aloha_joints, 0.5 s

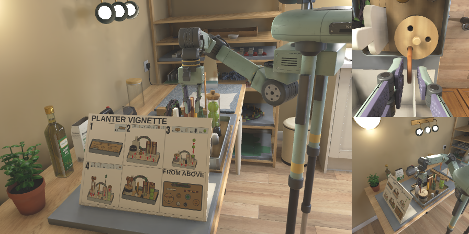R joints 14 112 -64 117 -58 96 1, 444 308 259, -3 8 -100, -94 -34 0, 20. Torso joints 617. Base. Camera -116 1152 625, 56 -74 -37, -81 -58 -7
[0.243, 1.962, -1.115, 2.041, -1.009, 1.680, 0.025, 0.17, 0.617, 0.000, 0.000, 0.000]

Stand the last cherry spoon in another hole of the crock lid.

[0.304, 1.989, -1.014, 1.955, -0.944, 1.788, -0.050, 0.25, 0.617, 0.000, 0.000, 0.000]
